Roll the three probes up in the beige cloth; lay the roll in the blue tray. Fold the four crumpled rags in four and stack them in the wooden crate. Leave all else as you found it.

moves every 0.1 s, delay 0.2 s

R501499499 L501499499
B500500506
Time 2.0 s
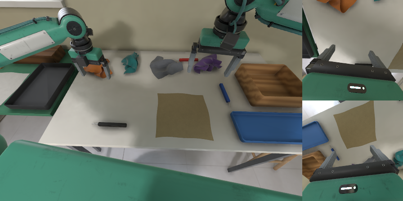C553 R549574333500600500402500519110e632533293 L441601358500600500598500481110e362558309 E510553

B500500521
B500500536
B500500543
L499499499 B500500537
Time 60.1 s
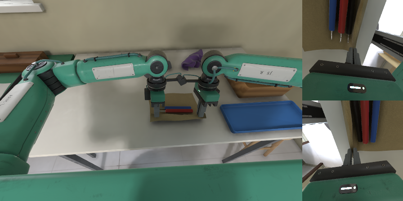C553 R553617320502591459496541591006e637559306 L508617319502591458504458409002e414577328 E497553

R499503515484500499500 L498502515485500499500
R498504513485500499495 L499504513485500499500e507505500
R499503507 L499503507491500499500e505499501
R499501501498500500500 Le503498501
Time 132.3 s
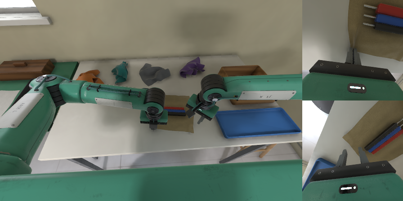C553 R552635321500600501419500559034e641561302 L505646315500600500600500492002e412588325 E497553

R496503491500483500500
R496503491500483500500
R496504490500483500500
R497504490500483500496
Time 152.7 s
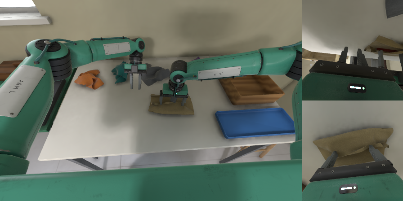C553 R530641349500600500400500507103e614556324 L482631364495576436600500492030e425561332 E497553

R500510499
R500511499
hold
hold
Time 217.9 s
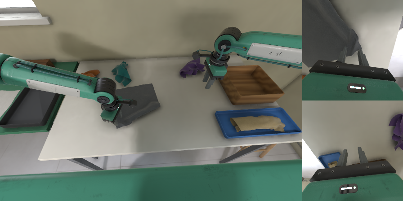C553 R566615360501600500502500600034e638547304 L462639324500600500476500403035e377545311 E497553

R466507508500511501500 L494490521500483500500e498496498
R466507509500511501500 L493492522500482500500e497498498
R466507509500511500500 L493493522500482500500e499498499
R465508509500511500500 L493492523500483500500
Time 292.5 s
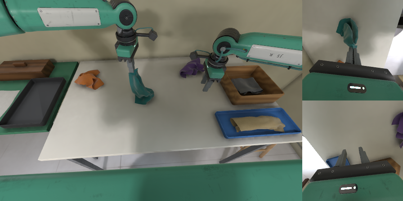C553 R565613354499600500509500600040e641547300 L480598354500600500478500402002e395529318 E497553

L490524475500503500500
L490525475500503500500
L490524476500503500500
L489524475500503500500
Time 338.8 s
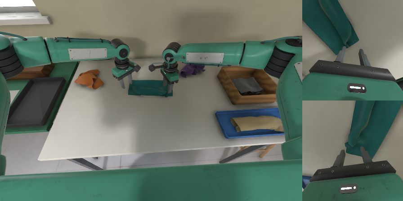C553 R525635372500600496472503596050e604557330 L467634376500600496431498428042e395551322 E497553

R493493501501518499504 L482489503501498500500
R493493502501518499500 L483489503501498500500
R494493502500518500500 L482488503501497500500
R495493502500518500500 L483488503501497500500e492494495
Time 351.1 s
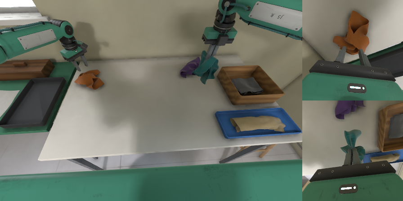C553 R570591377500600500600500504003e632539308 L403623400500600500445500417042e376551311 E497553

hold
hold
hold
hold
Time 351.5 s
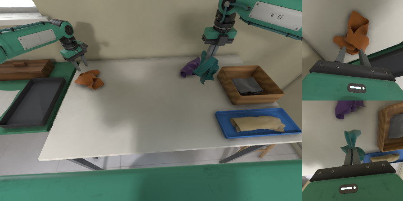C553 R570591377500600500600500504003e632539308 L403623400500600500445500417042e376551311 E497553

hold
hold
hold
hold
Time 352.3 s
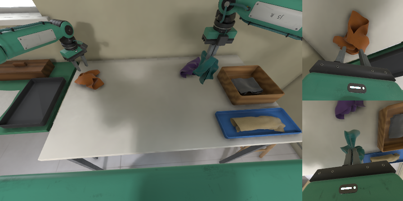C553 R570591377500600500600500504003e632539308 L403623400500600500445500417042e376551311 E497553

hold
hold
hold
hold
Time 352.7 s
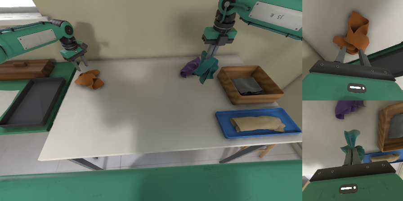C553 R570591377500600500600500504003e632539308 L403623400500600500445500417042e376551311 E497553

hold
R519497498500499501500
R538496497500499502500
R548495496500500503500
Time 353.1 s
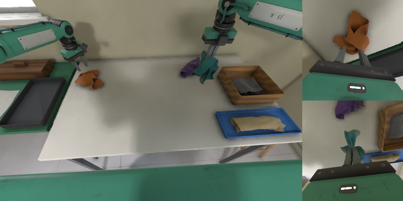C553 R572590377500600500600500505003e634539307 L403623400500600500445500417042e377551310 E497553

R548496495500500503500
R547495496500500503500
R546495497500500502500
R546495497500500502500e513503482
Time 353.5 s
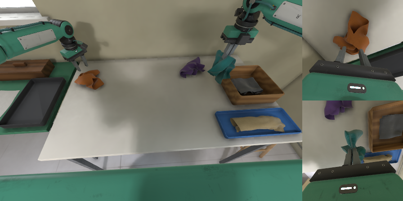C553 R592589376495600500600505505003e643542296 L403623400500600500445500417042e376551311 E497553

R545496496500500502500e512502482
R544497496500500502500e510504485
R541500496500500502500e508505488
R537504497
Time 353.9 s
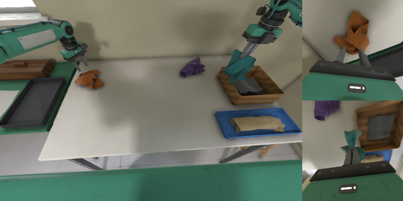C553 R614588374491600500599509505003e649544288 L403623400500600500445500417042e376551311 E497553

R532508497
R526512497
R520515498500500500500
R514518498500500502500
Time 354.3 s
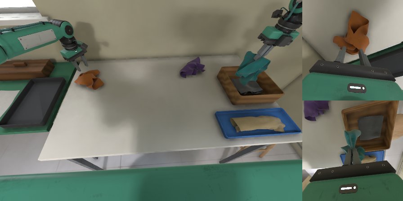C553 R626591373490600500599510505003e652547283 L403623400500600500445500417042e376551311 E497553

R507521498500500505500
R502523497500500506500
R499522497500500505500
R498514498500501503500
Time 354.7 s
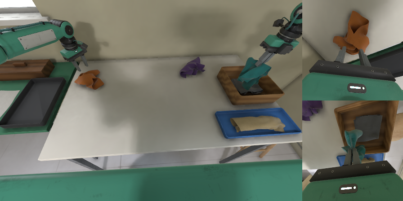C553 R630601373485599499599515505003e653550281 L403623400500600500445500417042e376551311 E497553

hold
hold
hold
hold
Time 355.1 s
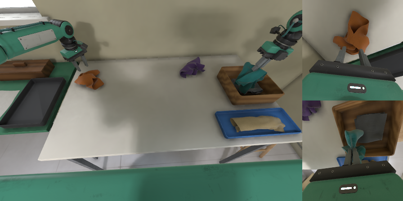C553 R629605373482598499598518504003e654552281 L403623400500600500445500417042e376551311 E497553

hold
hold
R498498500
hold
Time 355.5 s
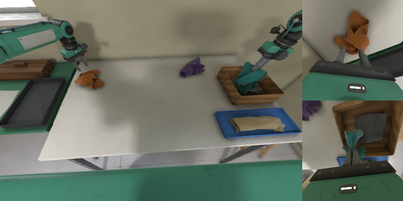C553 R629604373482598499598518504003e653552281 L403623400500600500445500417042e376551311 E497553

hold
hold
hold
hold
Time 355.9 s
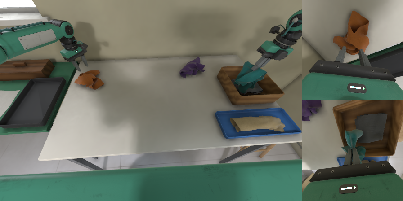C553 R629604373482598499598518504003e653551281 L403623400500600500445500417042e376551311 E497553

hold
hold
hold
hold
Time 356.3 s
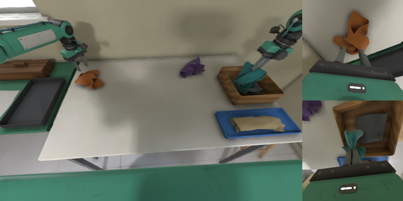C553 R629604373482598499598518504003e653551281 L403623400500600500445500417042e376551311 E497553

R503509501500500502500
R508518503500500505500
R514521506500500505500
R519518509500500504500
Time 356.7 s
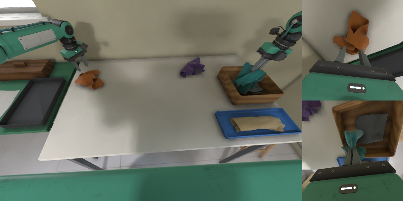C553 R632609374478598499597522504003e653553281 L403623400500600500445500417042e376551311 E497553

R521517510500500504500
R523519509500500503500e492504515
R523522509
R523524509
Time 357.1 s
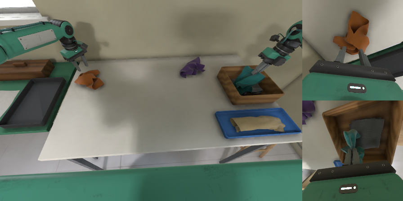C553 R640617378473596498596527504003e651555286 L403623400500600500445500417042e376551311 E497553

R521526508
R519526507
R515524506501500499500
R512520505501500498500
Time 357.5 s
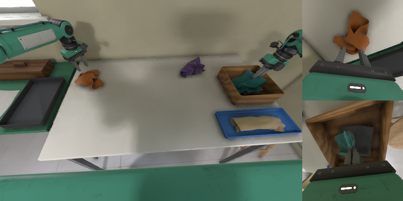C553 R650629382473596499596527504003e648559292 L403623400500600500445500417042e376551311 E497553

R506511502500500498500
hold
hold
hold
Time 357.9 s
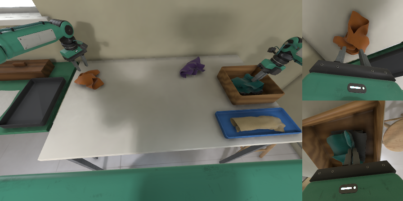C553 R653634383475597499597525504003e646562295 L403623400500600500445500417042e376551310 E497553

hold
R504502500501500496500
R508506502501500492500
R508507501500500491500
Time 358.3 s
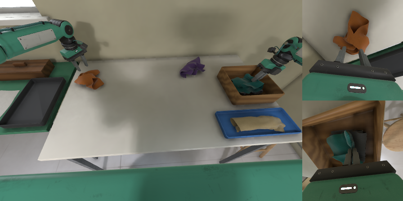C553 R653634384477597499597523504003e646562294 L403623400500600500445500417042e376551311 E497553

R505506501500500492500
R502503500501500495500
hold
hold
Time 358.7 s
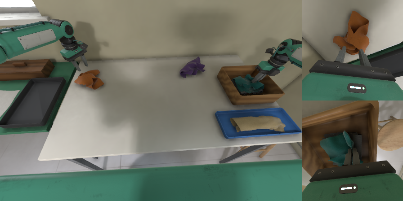C553 R656637384488599500599512504003e645561295 L403623400500600500445500417042e376551311 E497553

hold
R501499499500500499510
R502499499500500497518
R503497499500500496500
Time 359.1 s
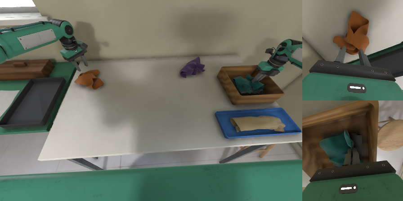C553 R657637384489599500599511504021e645561295 L403623400500600500445500417042e376551311 E497553

R503494499500500495500
R501483499500500493500
R498470498501500493500
R489460494501500495500
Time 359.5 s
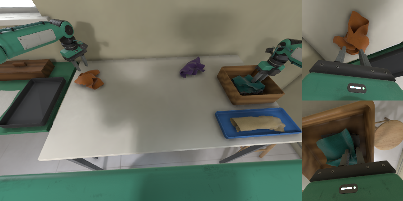C553 R658635384496600500600504504021e646559294 L403623400500600500445500417042e376551311 E497553

R483461490500500498503
R486474492
hold
hold
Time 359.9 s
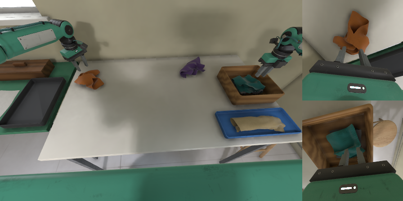C553 R653621382500600500600500504024e649554289 L403623400500600500445500417042e376551311 E497553

hold
hold
hold
R496498498500492500503e498498502
R493499497500484500506e499498501
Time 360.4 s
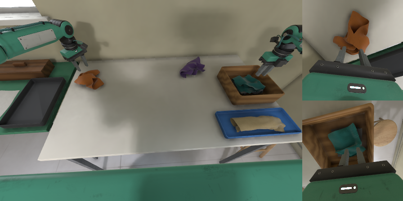C553 R653621382500600500600500504024e649554289 L403623400500600500445500417042e376551311 E497553

R492499496500480500500e499497501
R492500496500480500503e499499501
R492499497500481500500
R492499497500481500503
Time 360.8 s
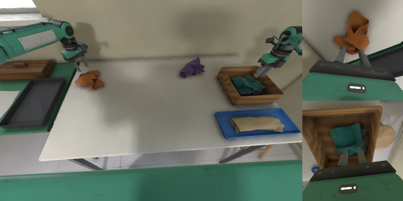C553 R650621381500600500596500527033e650553288 L403624400500600500445500417042e376551311 E497553

R492499497500481500500
R492499497500481500504
R492500496500481500500
R493500496500481500503
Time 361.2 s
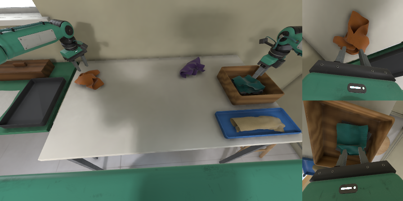C553 R647621380500600500583500555040e650554288 L403623400500600500445500417042e376551311 E497553

R493500496500481500500
R492499497500481500503
R492499497500481500500
R492499497500481500503
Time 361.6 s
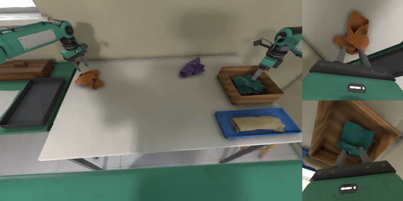C553 R644622379500600500564500577046e650554287 L403623400500600500445500417042e376551311 E497553

R492500496500481500500
R493501497501481501500
R494502497501482501500
R495503497500483500500
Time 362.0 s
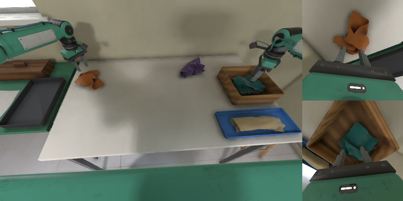C553 R641622378500600500540500592049e651555286 L403623400500600500445500417042e376551311 E497553

R496504497500483499500
R496505497500483500500e498499503
R496505497500483500500
R496505498500483500500
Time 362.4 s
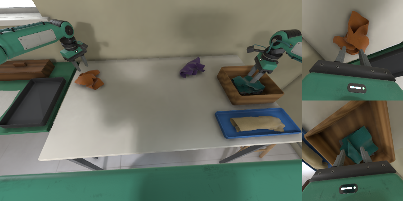C553 R639624378500600500519500598049e651555286 L403623400500600500445500417042e376551311 E497553

R496505498500483500500
R496505497500485500500
R497502498500491500500
hold
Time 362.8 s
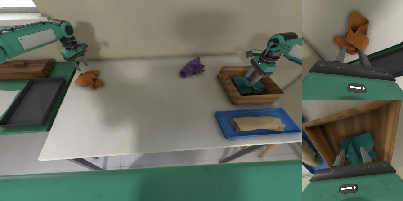C553 R638627377500600500491500600049e651555286 L403623400500600500445500417042e376551311 E497553

R500499499500499500500
hold
hold
R499507498
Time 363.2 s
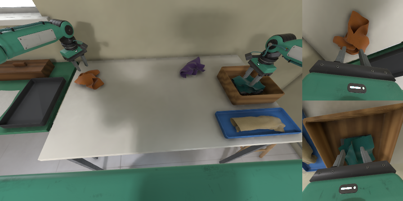C553 R638627377500600500488500599049e651556286 L403623400500600500445500417042e376551311 E497553

R498516497
R498521497
R498519498
R499512498
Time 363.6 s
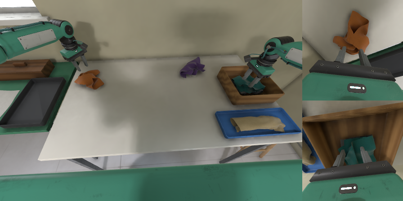C553 R637633376500600500488500599049e651557286 L403623400500600500445500417042e376551311 E497553

hold
hold
R499498499500500500491
hold
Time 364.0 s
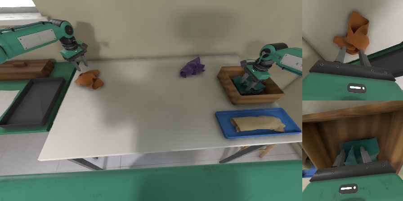C553 R637637376500600500488500599049e651558287 L403623400500600500445500417042e376551311 E497553

hold
hold
R500499499500500500490
hold
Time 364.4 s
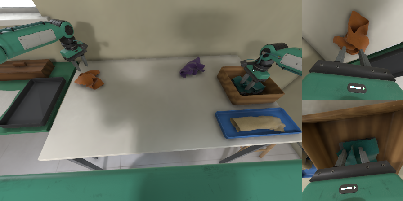C553 R637637376500600500488500599040e651558287 L403623400500600500445500417042e376551311 E497553

hold
hold
R499498499501500500490
hold
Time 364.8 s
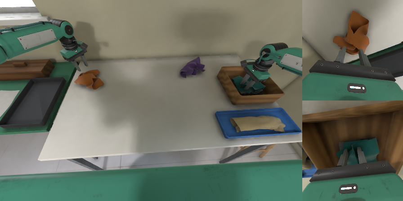C553 R637637376500600500488500599021e651558287 L403623400500600500445500417042e376551311 E497553

hold
hold
R500499499500500500490
hold
